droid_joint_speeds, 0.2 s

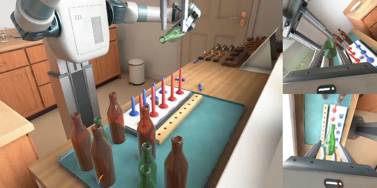R joints 121 4 -96 88 -60 88 171, 526 95 371, 0 0 -100, -100 0 0, 72. L joints 68 68 -64 125 -49 32 -87, 528 129 337, 21 -95 -24, -77 -1 -64, 53. Torso joints 714. Base. Camera 909 -606 498, -55 69 -47, 80 60 -5

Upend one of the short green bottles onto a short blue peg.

[0.08, 0.38, 0.03, 0.27, 0.05, 0.09, -0.08, 0.44, 0.38, 0.02, -0.30, 0.06, -0.35, 0.11, 0.37, 0.66, -0.003, 0.000, 0.000, 0.00]
